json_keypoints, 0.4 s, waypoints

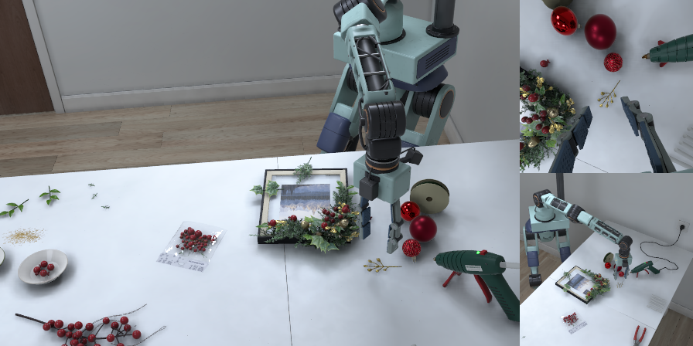R 593 407 836, 0 0 -100, 1 100 0, 57. Camera 1458 989 1757, -55 -59 -59, -69 72 -7
{"arm": {"points": [592.4, 407.6, 956.4, 592.4, 368.9, 836.5, 593.3, 445.7, 836.3]}}

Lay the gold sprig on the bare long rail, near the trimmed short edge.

{"arm": {"points": [596.2, 406.8, 887.6, 596.0, 368.0, 767.7, 597.1, 444.8, 767.5]}}
